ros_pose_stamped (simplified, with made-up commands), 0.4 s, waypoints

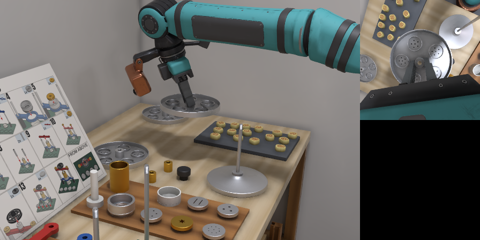R 644 -417 162, -33 -10 -94, -28 96 0, 23. Camera 623 743 536, 3 -94 -35, -100 -4 2
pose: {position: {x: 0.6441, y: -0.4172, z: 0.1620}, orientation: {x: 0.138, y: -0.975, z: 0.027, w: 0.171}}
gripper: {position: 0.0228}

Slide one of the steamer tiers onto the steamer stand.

pose: {position: {x: 0.5898, y: -0.3576, z: 0.1864}, orientation: {x: 0.064, y: -0.983, z: 0.010, w: 0.173}}
gripper: {position: 0.0001}
